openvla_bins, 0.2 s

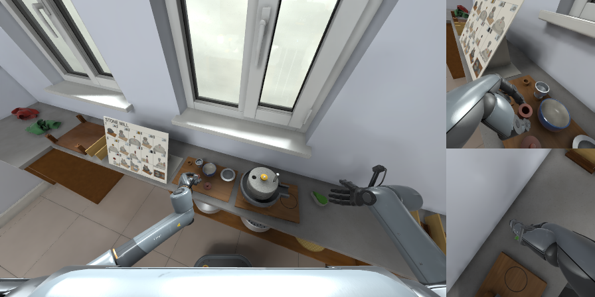R 456 175 642, -64 -1 77, 68 46 57, 9, tips 71 87 86, 30 109 119, 6 116 126, -18 110 120. L -138 156 779, 50 8 86, 79 36 -49, 9, tips 16 -29 123, 25 -64 124, 6 -45 64, -13 -42 57. Base. Head 0 50. Camera 784, 0 -64 -77

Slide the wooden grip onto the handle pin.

128 128 128 128 128 128 25 128 128 128 128 128 128 128 128 128 128 128 128 152 117 109 128 145 148 0 128 128 128 128 128 128 128 128 128 128 128 128 128 128 128 128 128
